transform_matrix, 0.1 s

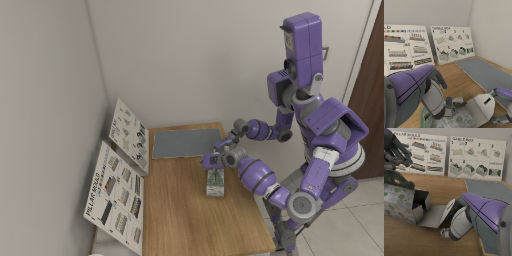R 415 -121 26, 12 46 -88, 97 -24 1, 26, tips 16 26 124, 21 67 126, 4 67 126, -13 68 122. L 489 7 130, -15 -56 -82, -97 26 0, 14, tips 18 -27 106, 17 -68 108, 6 -44 74, -10 -40 66. Base. Camera 683 949 948, -10 -84 -54, -99 13 -3
right matrix: 0.209 0.971 0.117 0.415 0.857 -0.240 0.456 -0.121 0.471 0.005 -0.882 0.026; gripper: 0.026; thumb: 0.016 0.026 0.124; index: 0.021 0.067 0.126; middle: 0.004 0.067 0.126; ring: -0.013 0.068 0.122
left matrix: -0.211 -0.966 -0.149 0.489 -0.790 0.259 -0.556 0.007 0.576 0.000 -0.818 0.130; gripper: 0.014; thumb: 0.018 -0.027 0.106; index: 0.017 -0.068 0.108; middle: 0.006 -0.044 0.074; ring: -0.010 -0.040 0.066
base: 0.000 0.000 0.000

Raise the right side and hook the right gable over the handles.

right matrix: 0.206 0.971 0.119 0.421 0.857 -0.238 0.457 -0.104 0.472 0.008 -0.881 0.032; thumb: 0.016 0.025 0.124; index: 0.021 0.068 0.126; middle: 0.004 0.067 0.125
left matrix: -0.212 -0.966 -0.148 0.488 -0.789 0.259 -0.557 0.007 0.577 -0.001 -0.817 0.128; thumb: 0.017 -0.026 0.108; index: 0.017 -0.067 0.108; middle: 0.006 -0.043 0.073
